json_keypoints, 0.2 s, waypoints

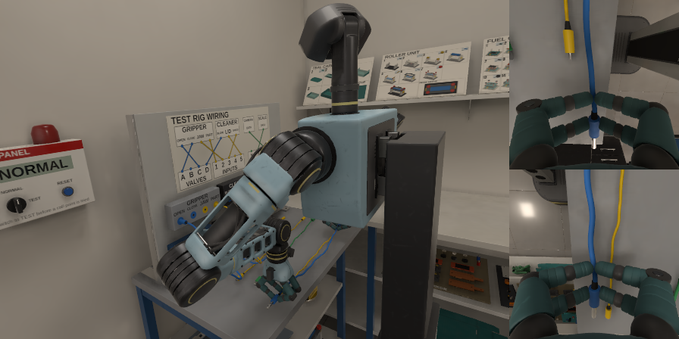R 227 -408 41, 0 0 -100, 100 4 0, 0, tips 19 -8 108, 19 9 107, -19 12 108, -19 -12 107. L 213 91 40, 0 0 -100, -100 -3 0, 0, tips 18 8 107, 19 -9 107, -19 -12 107, -19 12 107. Base. Camera -187 670 602, 60 -77 -23, -80 -60 -8
{"right": {"points": [226.5, -407.9, 160.5, 216.6, -408.3, 40.5, 236.8, -407.6, 40.6], "thumb": [18.6, -8.0, 107.7], "index": [18.6, 8.5, 107.4], "middle": [-18.6, 12.2, 107.5], "ring": [-18.6, -11.6, 107.1]}, "left": {"points": [213.1, 90.3, 160.1, 203.0, 90.3, 40.1, 223.4, 90.8, 40.2], "thumb": [18.4, 7.7, 107.5], "index": [18.6, -8.9, 107.3], "middle": [-18.6, -11.6, 107.2], "ring": [-18.6, 12.2, 107.2]}, "base": [0.0, 0.0, 0.000]}

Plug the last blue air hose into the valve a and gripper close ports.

{"right": {"points": [228.6, -404.1, 163.7, 218.7, -404.6, 43.7, 238.9, -403.5, 43.7], "thumb": [18.6, 5.4, 96.3], "index": [18.6, -10.3, 89.2], "middle": [-18.6, -7.2, 90.0], "ring": [-18.6, 6.9, 89.9]}, "left": {"points": [212.6, 90.4, 164.2, 202.7, 90.6, 44.2, 222.7, 90.7, 44.2], "thumb": [18.2, -5.6, 96.5], "index": [18.6, 10.7, 88.7], "middle": [-18.6, 7.5, 89.5], "ring": [-18.6, -7.3, 89.4]}}
